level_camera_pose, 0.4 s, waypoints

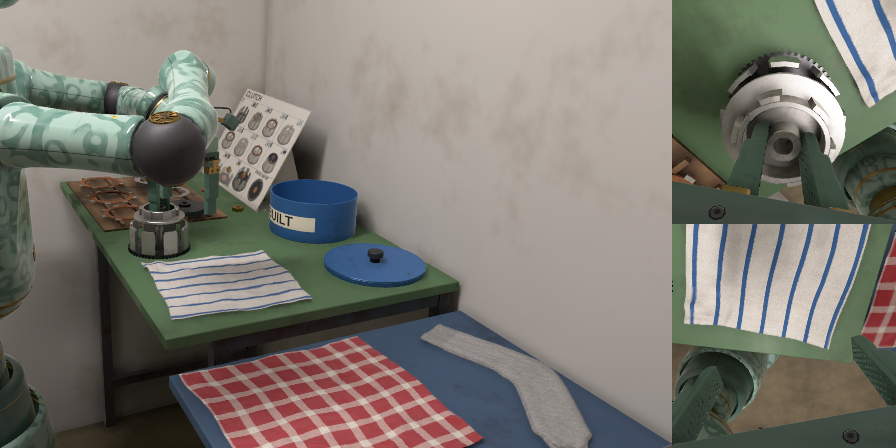R -238 350 1118, 0 100 0, 78 0 -63, 110. L -344 442 1345, -1 100 -1, -33 -1 -94, 27. Base. Camera 537, 2 32 95, 100 -7 0
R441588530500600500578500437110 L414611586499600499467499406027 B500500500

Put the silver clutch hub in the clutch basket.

L414615586499600499467499406000
